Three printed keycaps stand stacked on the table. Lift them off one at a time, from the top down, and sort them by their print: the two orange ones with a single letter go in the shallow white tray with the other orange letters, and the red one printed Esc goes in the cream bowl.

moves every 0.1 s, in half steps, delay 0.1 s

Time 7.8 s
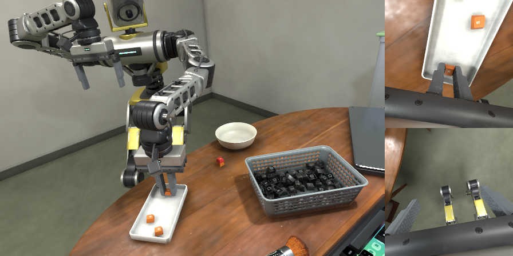C528 R426551425500600500402500518110e363508457 L472607364500600500402500518017e499551431

hold
L500500500500500500524
hold
hold
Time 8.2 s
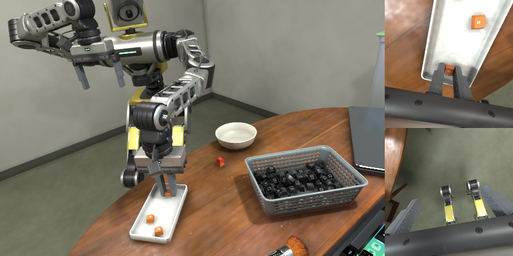C528 R426551425500600500402500518110e363508457 L472608364500600500402500518022e499551431

hold
L500498500
L500486500
L502470501500498500500
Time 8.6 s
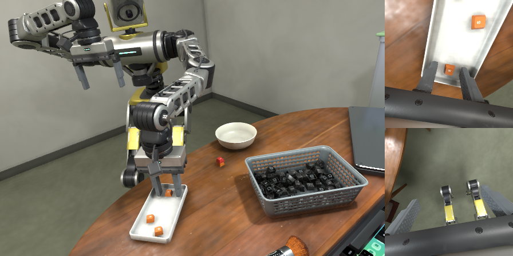C528 R426551425500600500402500518110e363508457 L472608364500600500402500518041e499551431

L511454509500492500500
L525444519500484500500
L542456530500474500500
L551478538502466501500e574496524
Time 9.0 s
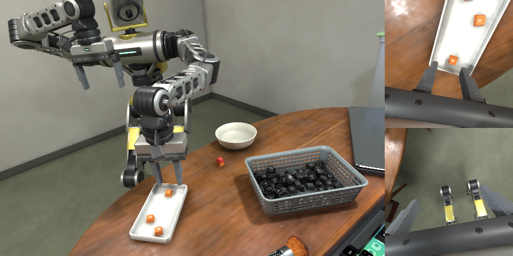C528 R426551425500600500402500518110e363508457 L475598366500600500401500511041e505548432

L554494542502464501500
L553498539500464500500
L551500538500464500500
L549500538502464501500
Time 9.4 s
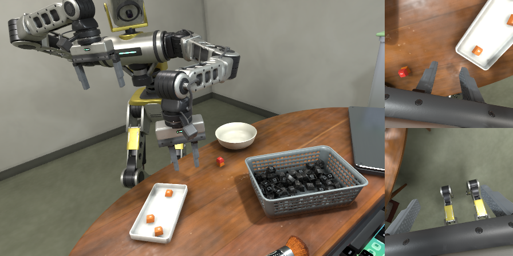C528 R426551425500600500402500518110e363508457 L488595376500600499402500481041e524549440

L551502538502464501500
L553502539500464500500
L556504543500466500500
L555510540502470501500
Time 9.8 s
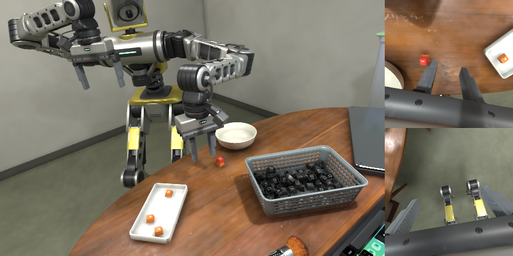C528 R426551425500600500402500518110e363508457 L498595384500600499409500458041e533550446

L540516529502480501500
L523516518500490500500
L510510508500496500500
L504504502
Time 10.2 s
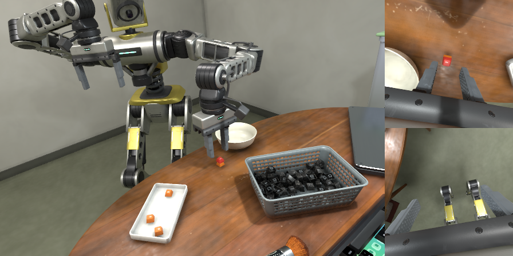C528 R426551425500600500402500518110e363508457 L507598391500600500418500443041e541550454

hold
L500500500
L500502500
L500508500
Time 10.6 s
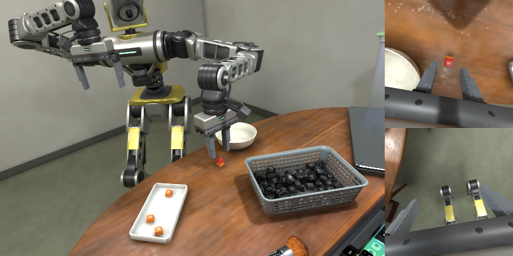C528 R426551425500600500402500518110e363508457 L507599391500600500418500443041e541550454

L500516500
L500524500
L500530500
L500526500
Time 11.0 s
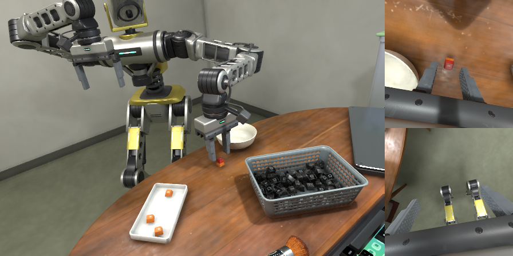C528 R426551425500600500402500518110e363508457 L507602391500600500418500443041e541551454

L501518498
L500510500
hold
L500500500
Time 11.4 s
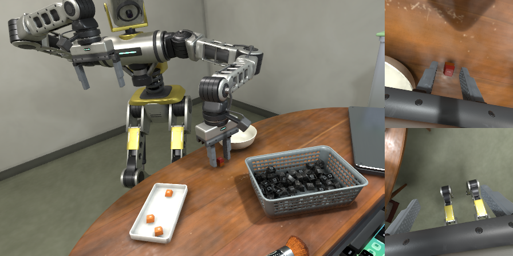C528 R426551425500600500402500518110e363508457 L507606391500600500418500443041e541553454

hold
L500500500500500500460
hold
hold
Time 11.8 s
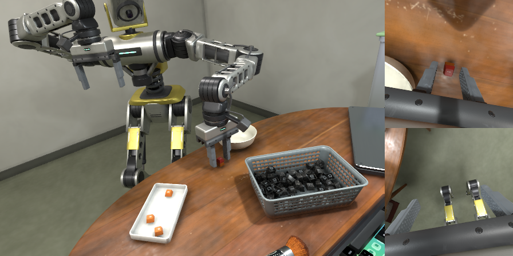C528 R426551425500600500402500518110e363508457 L507606391500600500418500443029e541553454

hold
L500498500
L500488500
L500474500e503484499
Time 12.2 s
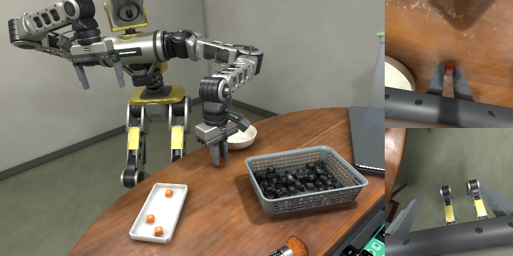C528 R426551425500600500402500518110e363508457 L507606391500600500418500443017e541553454

L502458505
L509446515
L522448535
L536460558
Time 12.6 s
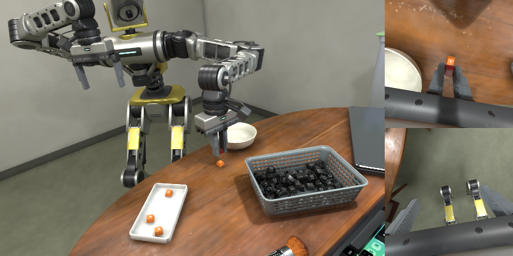C528 R426551425500600500402500518110e363508457 L508596393500600500418500443017e545548457

L543478574
L544496577
L541506569
L535510558
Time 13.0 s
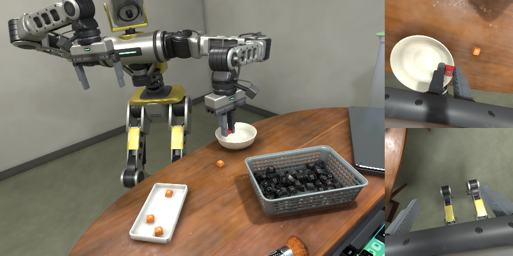C528 R426551425500600500402500518110e363508457 L517592407500600499418500443017e553545469

L521516539
L513518521
L505510509
L501502503
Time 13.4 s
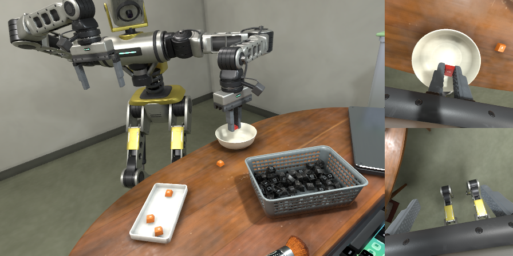C528 R426551425500600500402500518110e363508457 L522595416500600500418500443017e557542479

hold
hold
L500508500
L500518500
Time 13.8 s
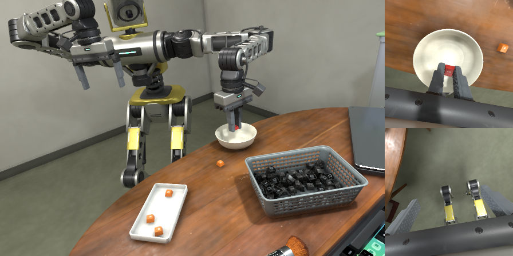C528 R426551425500600500402500518110e363508457 L522595416500600500418500443017e557542479

L500528500
L501536498
L501536498
L500532500
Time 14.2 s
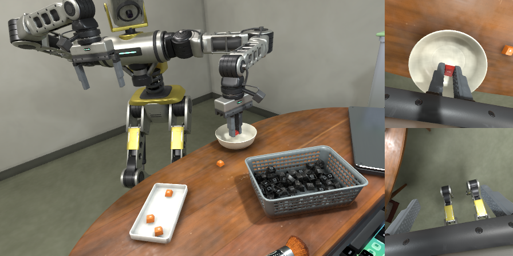C528 R426551425500600500402500518110e363508457 L522601416500600500418500443017e557543479

L500524500
L500516500
L500508500
hold
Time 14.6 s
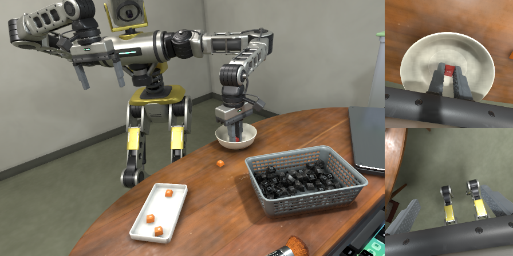C528 R426551425500600500402500518110e363508457 L522607416500600500418500443017e557544479

hold
L500500500500500500524
hold
hold
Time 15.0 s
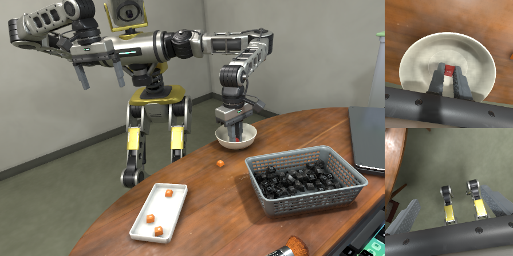C528 R426551425500600500402500518110e363508457 L522607416500600500418500443028e557544479

hold
L500498500
L500486500
L500472500
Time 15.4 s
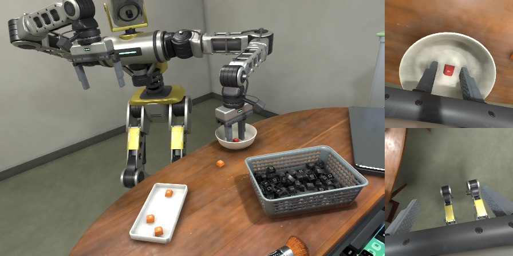C528 R426551425500600500402500518110e363508457 L522607416500600500418500443041e557544479

L496452494498500499500
L490440483497500497500
L477446456493500495500
L463462428490500494500e468512431
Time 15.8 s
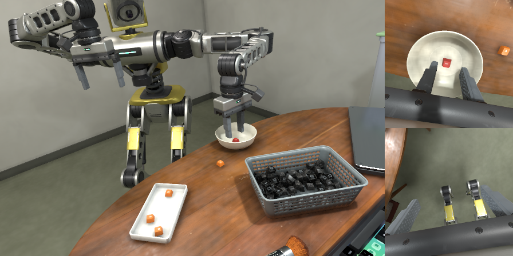C528 R426551425500600500402500518110e363508457 L521597415501600499418500443041e557543478

L455484416490500492500
L453504416490500492500
L460526429492500494500
L470538447493500497500
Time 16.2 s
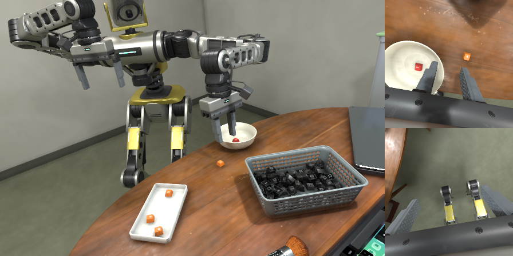C528 R426551425500600500402500518110e363508457 L512593397506599492418501443041e548547462

L484538470
L494532489
L499518497
L500506500
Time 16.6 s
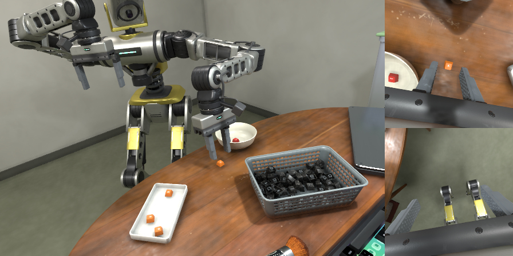C528 R426551425500600500402500518110e363508457 L508601390508599489418500443041e543551456

hold
hold
L500508500
L500518500
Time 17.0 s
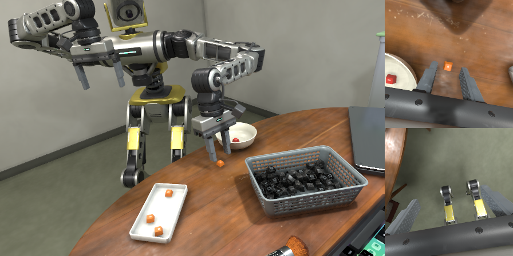C528 R426551425500600500402500518110e363508457 L508601390508599489418500443041e543551456

L500526500
L500528500
L500526500
L500520500
